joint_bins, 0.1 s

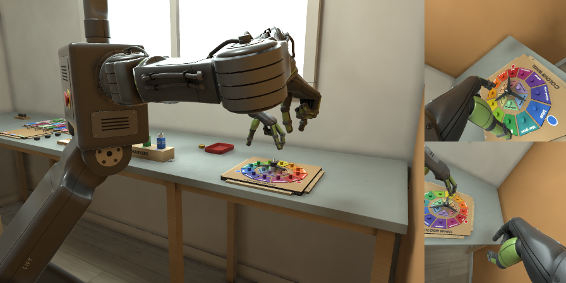R joints 98 80 -83 128 72 -76 50, 427 -310 221, 1 0 -100, 100 0 1, 13, tips 15 27 124, 15 67 125, 7 44 74, -10 40 66, -22 39 60. L joints 75 19 -77 80 74 -57 1, 554 -34 100, 1 -2 -100, -54 84 -2, 96, tips 15 12 123, 23 -104 125, 6 -106 125, -10 -40 66, -21 -39 60. Torso joints 388. Base. Camera -150 -888 372, 48 84 -23, 87 -50 0

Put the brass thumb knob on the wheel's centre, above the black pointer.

128 128 128 128 128 128 128 34 128 128 128 128 128 128 128 128 128 128 128 128 128 128 128 128 128 128 128 128 128 128 245 128 122 129 129 133 129 128 131 128 128 128 128 128 128 128 128 128 128 128
